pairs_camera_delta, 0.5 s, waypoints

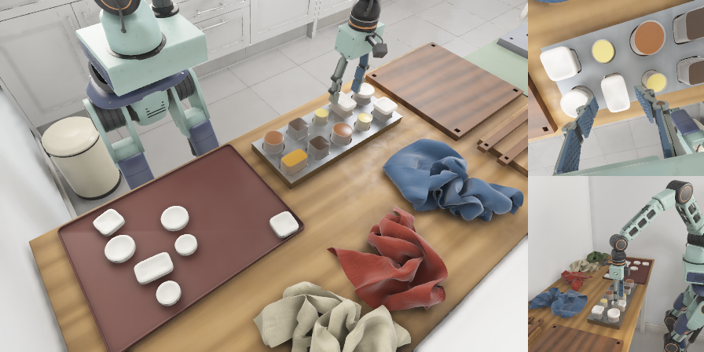R 217 -227 924, -2 62 79, -80 46 -38, 71. Base. Camera 669, 2 -62 -78

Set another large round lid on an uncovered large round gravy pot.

position x=-134 y=+75 z=-90 rotation rx=-0.1 ry=-0.4 rz=-0.3
